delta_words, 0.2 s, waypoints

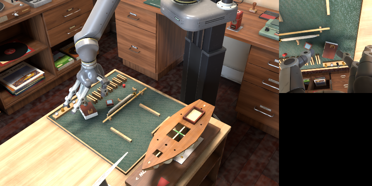R -224 875 1013, -1 100 -1, -76 -1 -65, 71, tips 0 -48 176, 30 122 159, 0 46 178, -30 124 157. Base. Camera 1806, -2 64 76, 100 2 0

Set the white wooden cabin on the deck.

R left 35 down 17 away 11 tipnear 1 cw 9 tipleft 1 close 1i500503497m500500500r500499501 B501500500
